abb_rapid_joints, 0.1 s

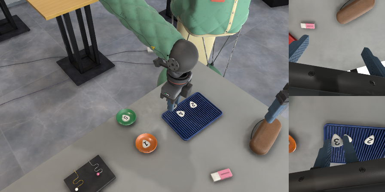R joints -43 127 38 113 111 -69 -5, 705 -359 69, 0 1 -100, -75 66 0, 25. L joints 107 8 -91 65 105 -98 58, 890 -125 238, 0 0 -100, 0 100 0, 110. Torso joints 443. Camera 1151 -514 670, -63 8 -77, 11 99 1
T_ROB_R: MoveAbsJ [-43.2,127.2,37.8,112.8,110.5,-69.4,-4.6], vmax, fine, tool0;
T_ROB_R: g_MoveTo 24.5;
T_ROB_L: MoveAbsJ [107.3,7.7,-91.0,64.8,104.6,-98.1,58.0], vmax, fine, tool0;
T_ROB_L: g_MoveTo 110.0;
Set_torso [443.2];

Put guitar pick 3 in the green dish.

T_ROB_R: MoveAbsJ [-41.1,123.1,35.5,111.2,109.3,-71.8,-9.3], vmax, fine, tool0;
T_ROB_R: g_MoveTo 0.4;
